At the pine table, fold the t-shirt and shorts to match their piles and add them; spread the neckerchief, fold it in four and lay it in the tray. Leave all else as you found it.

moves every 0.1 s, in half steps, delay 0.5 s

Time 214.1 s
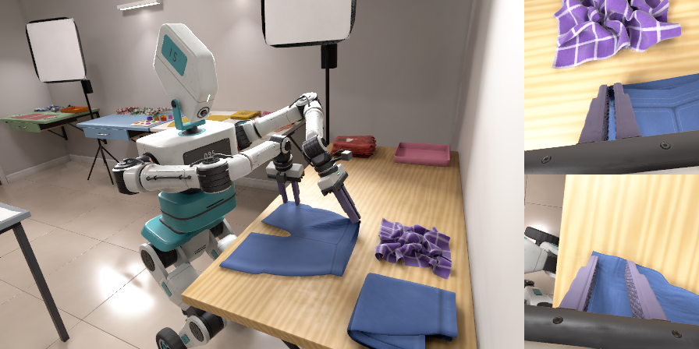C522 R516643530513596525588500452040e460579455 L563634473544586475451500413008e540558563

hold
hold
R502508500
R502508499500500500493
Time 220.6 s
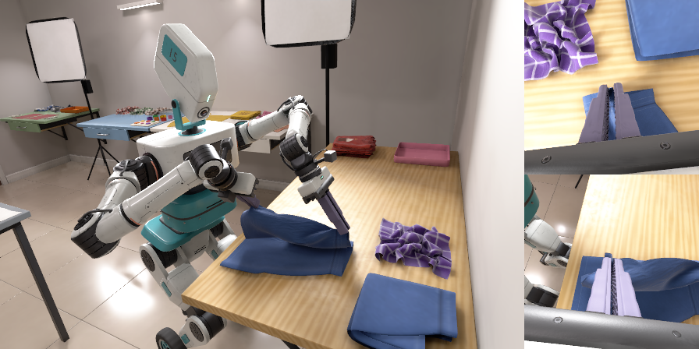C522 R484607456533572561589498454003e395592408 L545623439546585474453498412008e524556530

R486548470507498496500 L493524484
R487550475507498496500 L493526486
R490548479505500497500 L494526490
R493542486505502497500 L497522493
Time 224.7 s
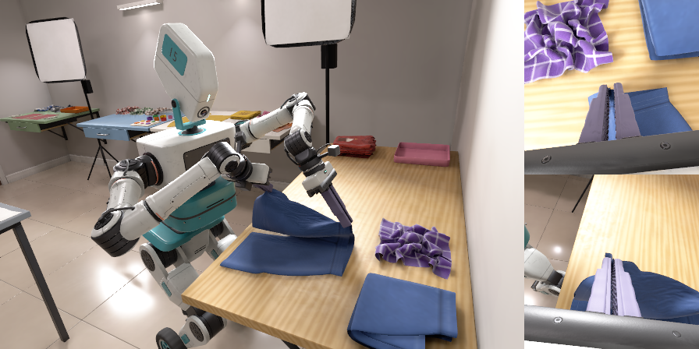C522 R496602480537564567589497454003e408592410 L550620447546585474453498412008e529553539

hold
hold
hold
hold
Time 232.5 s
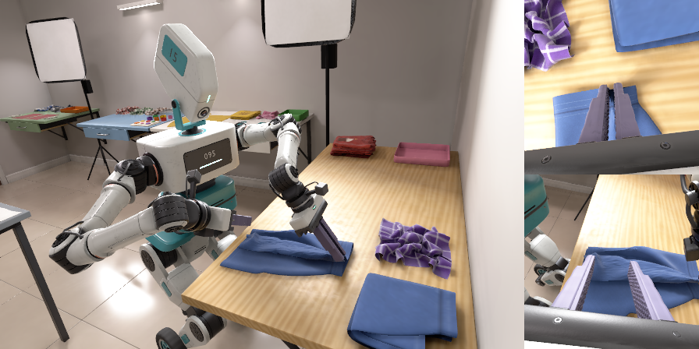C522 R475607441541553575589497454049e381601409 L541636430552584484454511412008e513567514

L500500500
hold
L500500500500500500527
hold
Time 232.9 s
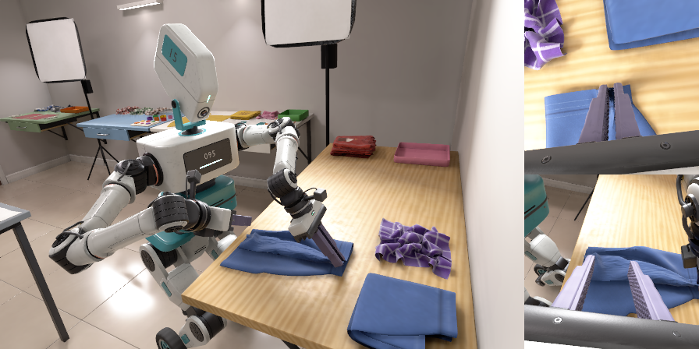C522 R475607441541553575589497454049e381601409 L540638428552584484454511412008e512569513

hold
hold
hold
hold
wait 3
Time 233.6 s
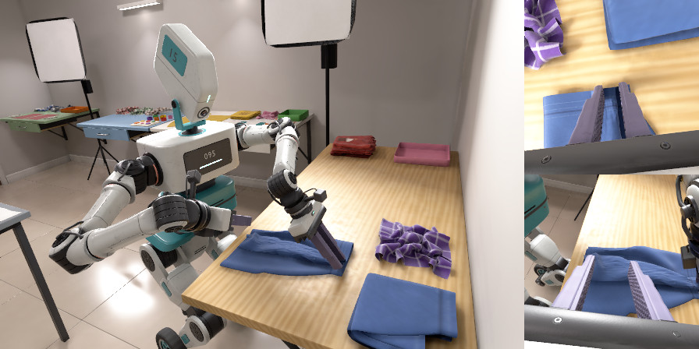C522 R475607441541553575589497454049e381601409 L540639428552584484454511412033e512569513

R500500500498500501500 L497482503
R502500500495500503500 L494464507496500501505e507466516
R501502504491500504500 L494446515493500504500
R501506506488500507500 L494438527495500505507
R503508507483498510500 L501442541495500505500
R502508511479494510497 L510454554494500507509
R505508515479494510500 L519466562496500507500
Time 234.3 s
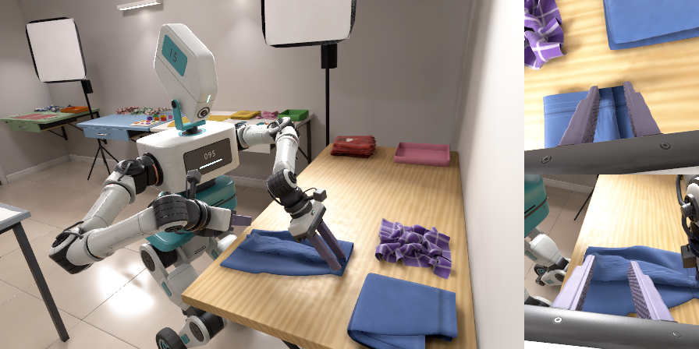C522 R475607441540554574589497454049e381600409 L539636428552584483454511412035e512565514

R505510515481494512500 L522472565498500508500
R504510517481494510500 L524478565499500506500
R504510517479496510500 L528480566499500506504
R504510517479496510500 L527482568499500506500
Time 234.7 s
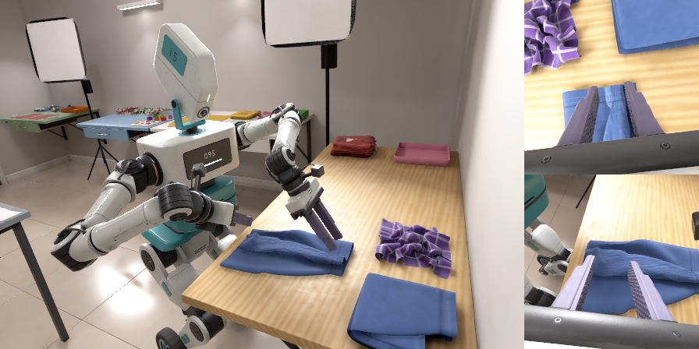C522 R475608443536564568590497456049e385597408 L539623436549585479454505412044e520555525

R506510520479494512497 L527488568501498506500
R506512520477496511500 L529492568
R505514522475498513500 L529496570503500505500
R505514524473498512500 L527498568e517500568
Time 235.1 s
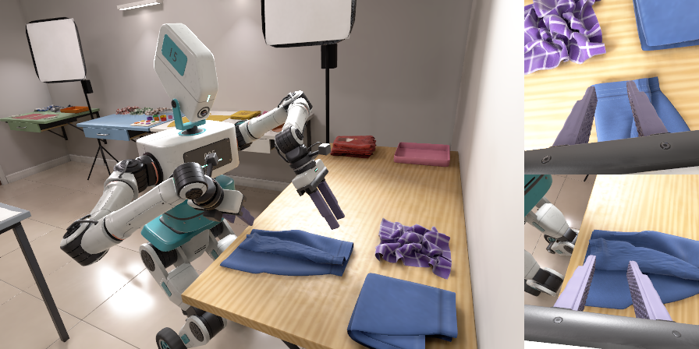C522 R476610446527576559592498460046e392594408 L544617450545586476453500412049e529550541

R506512526471498512500 L528500566501500502500e512500564
R506514526471500512500e552464514 L524500563
R509514525471500512497e549450518 L525500559501500502500
R507514524471500512500e548444521 L524500555
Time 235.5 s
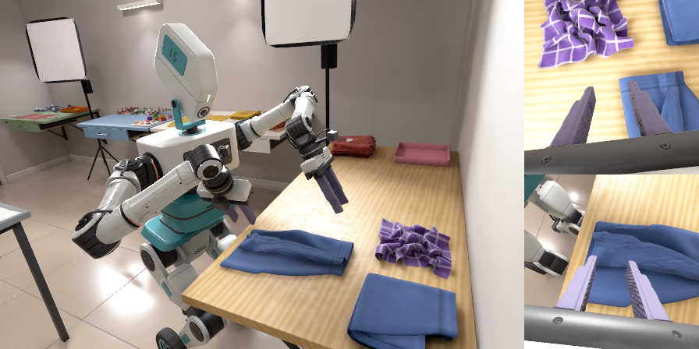C522 R477613450520586547593499463043e399590408 L550615463542588476454498411048e534550553

R506514526471500512500e548444525 L523500552
R504514526469500509500e550442532 L521500550502498500500
R507516524469500509500e549444536 L519502550
R507518524471500512500e553442545 L518500545501500502500
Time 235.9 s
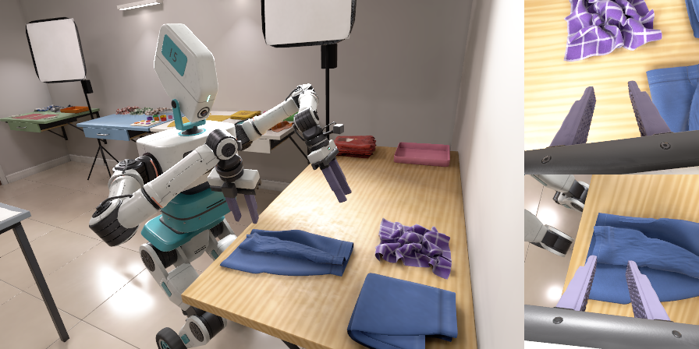C522 R479616456509597525593500464043e412581411 L556615480540589477453498412048e538551572

R504520526471500512500e554444551 L519500541
R504522526471500510500e552450557 L518502539502500500500
R505524524471500510500e555454566 L516500537502500500500
R503526523471500512500e555458574 L515500534501500502500
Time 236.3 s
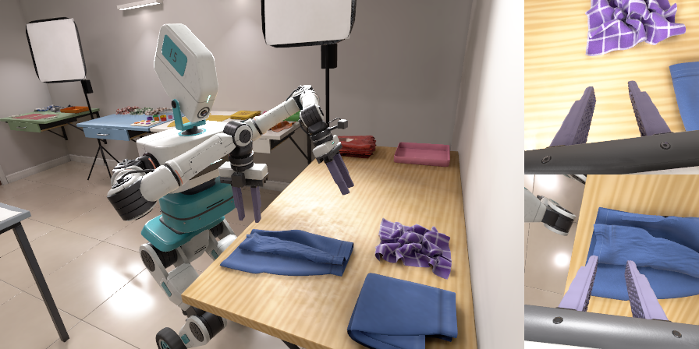C522 R480619462501600501593500464040e423568418 L561615491539589477454498411048e539553583

R503526523471500512500e553464580 L513500532
R503526521473500510500e547472579 L512500527
R502524517478500507500e539480571 L510500521502500500500
R501518513482500506500e527492551 L505500513
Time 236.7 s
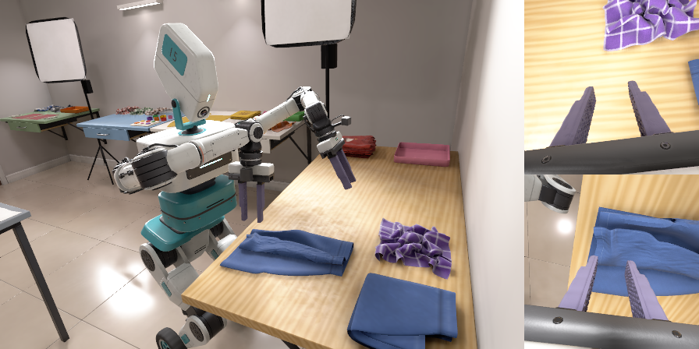C522 R481624467492597478593500464040e436556431 L565615500538590478453498412048e538556591

R500512508489500504500e519502533 L504500509
R501506504496500501500
hold
hold
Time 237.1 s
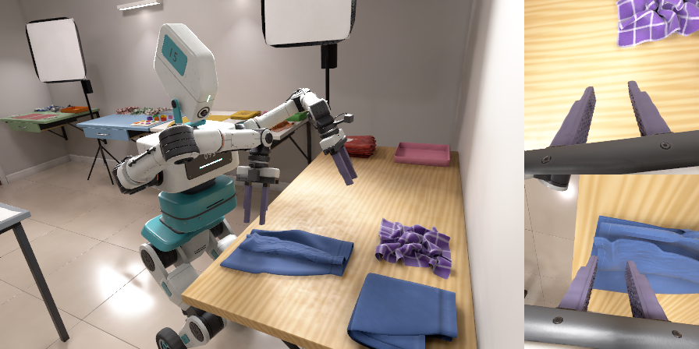C522 R482630472483589457593500464040e446550448 L568615507537590478453498412048e538558597

R500506500
R499512498
R497520493
R498526491
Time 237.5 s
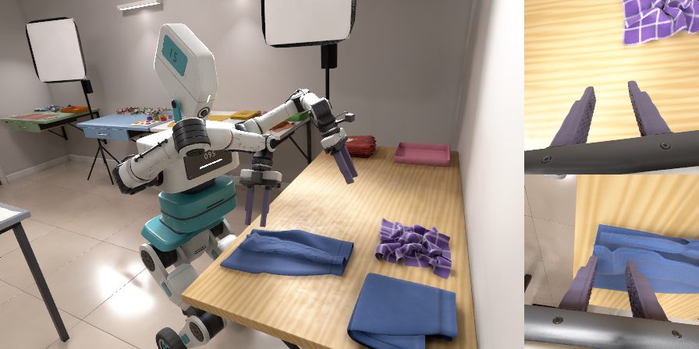C522 R482632473481585451593500463040e449550453 L569615509537591479453498412048e538559598

R497526493
R497522493
R497516495
R499510498
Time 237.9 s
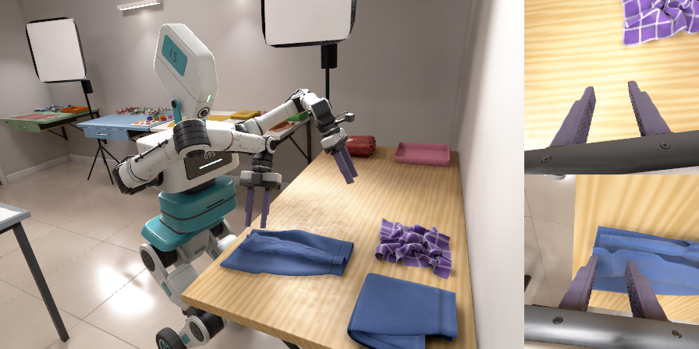C522 R482635473481585451593500464040e449551452 L569615509537590479453498412048e538559598

R500506498500500500497
hold
R500500500
hold
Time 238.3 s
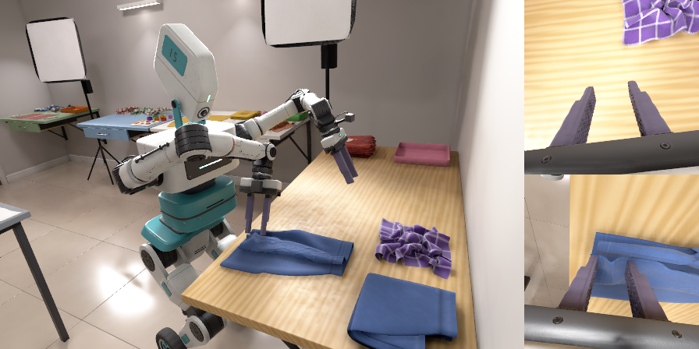C522 R481640471481585451593500464040e450554451 L569615509537591479453498412048e538559598

hold
hold
R500500500500500500497
hold
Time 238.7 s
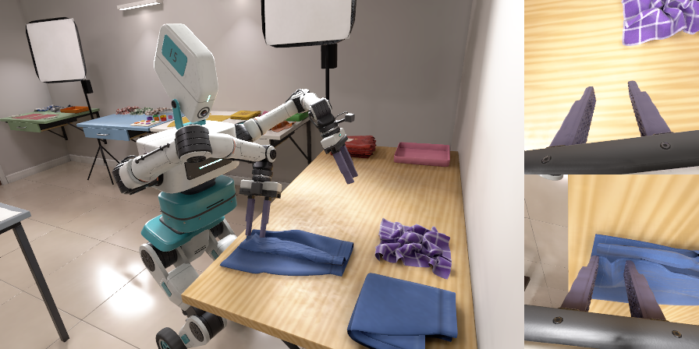C522 R481641471481585451593500464037e450554451 L569615509537591479453498412048e538559598

hold
hold
hold
hold
hold
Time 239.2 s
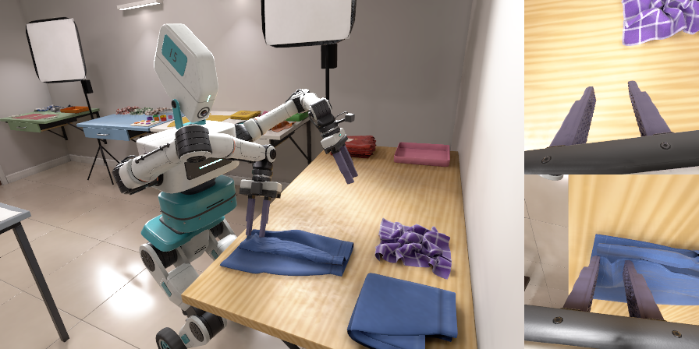C522 R481641471481585451593500464034e450554451 L569615509537591479453498412048e538559598

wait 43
R500500500500500500494
hold
hold
hold
R500500500500500500495
hold
R500500500500500500497
hold
R500500500500500500497
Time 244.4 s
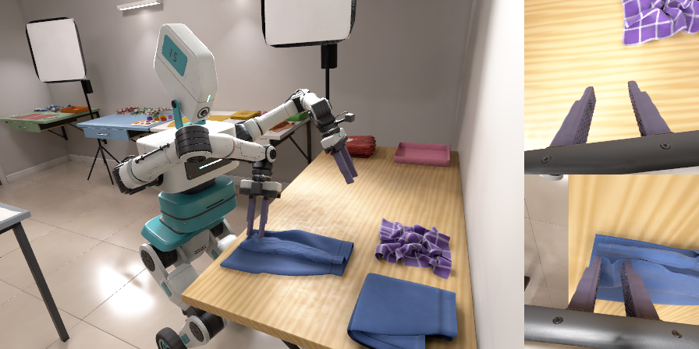C522 R481641471481585451593500464028e450554451 L569615509537591479453498412048e538559598

hold
hold
hold
hold
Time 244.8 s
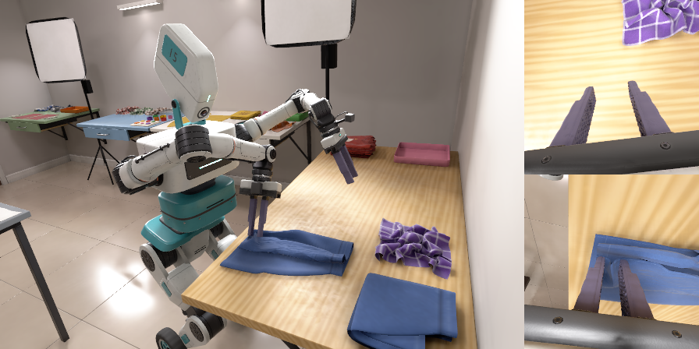C522 R481641471481585451593500464021e450554451 L569615509537591479453498412048e538559598

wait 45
R500500500500500500494
hold
hold
hold
hold
hold
R500500500500500500494
R500500500500500500494
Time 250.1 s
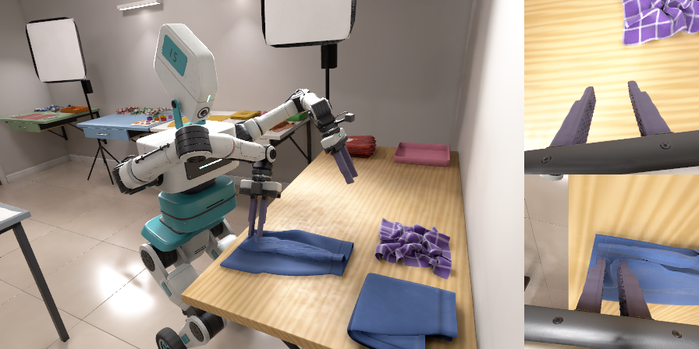C522 R481641471481585451593500464013e450554451 L569615509537591479453498412048e538559598

hold
hold
hold
hold
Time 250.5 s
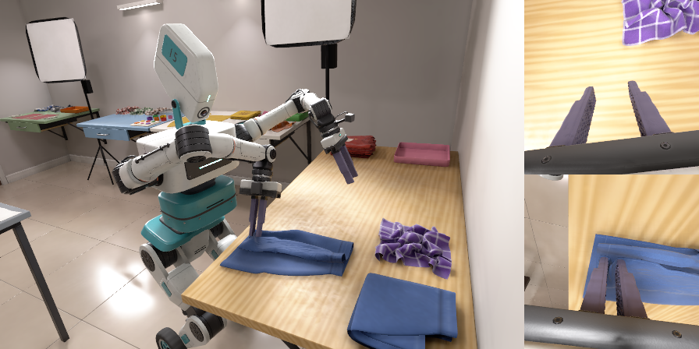C522 R481641471481585451593500464005e450554451 L569615509537591479453498412048e538559598

hold
hold
hold
hold
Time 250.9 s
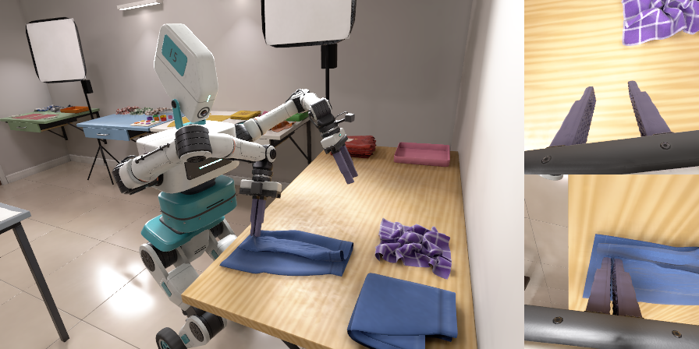C522 R481640471481585451593500464004e450554451 L569615509537591479453498412048e538559598

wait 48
R500492498507500497500
R501482496513500495500
R500474492520500492500
R500472490527498490500
R499474487529500490500
R499476487527502490500
R498480489527500490500
R497484487527500490500
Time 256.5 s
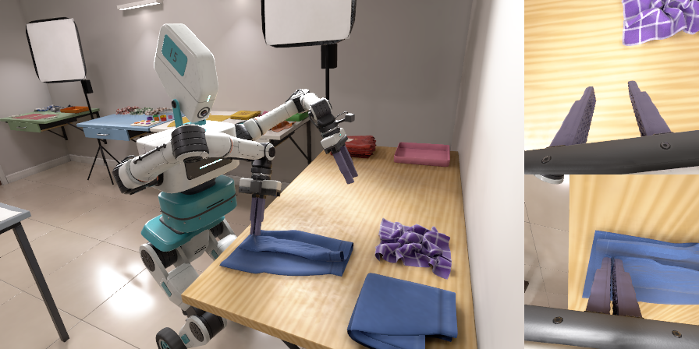C522 R482638471483588455593499464004e447553447 L569615509537591479453498412048e538559598

R497488487527502490500
R497490487529502490500
R497490487527502490500
R497490485527502490500
